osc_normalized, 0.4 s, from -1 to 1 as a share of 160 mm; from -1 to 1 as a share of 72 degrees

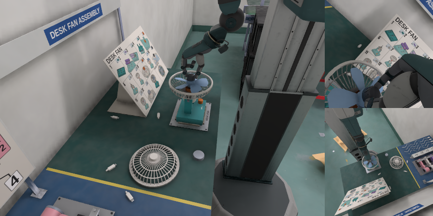R 21 -376 203, 0 -1 -100, -14 -99 1, 11, tips 17 29 125, 15 65 126, 6 43 70. Base. Camera 728 -350 608, -76 -16 -63, -17 98 -4

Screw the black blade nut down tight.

[0.000, 0.000, 0.000, 0.000, 0.000, 0.000, 0.71, -0.089, 0.001, -0.004, 0.084, -0.003, -0.005, 0.000, 0.000, 0.000, 0.000, 0.000, 0.000]
